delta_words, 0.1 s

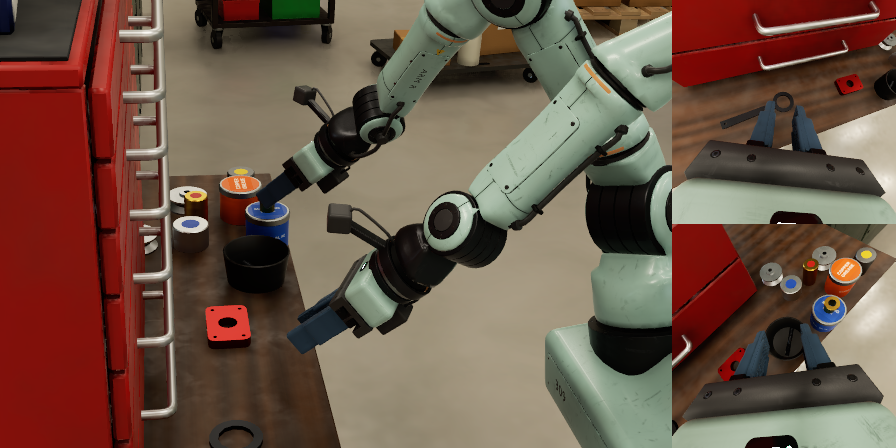R -59 633 1320, -62 70 34, 48 0 88, 46. L -3 602 904, -68 70 21, 30 0 95, 26. Camera 794, 2 46 89, 100 -5 0

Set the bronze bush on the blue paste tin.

done
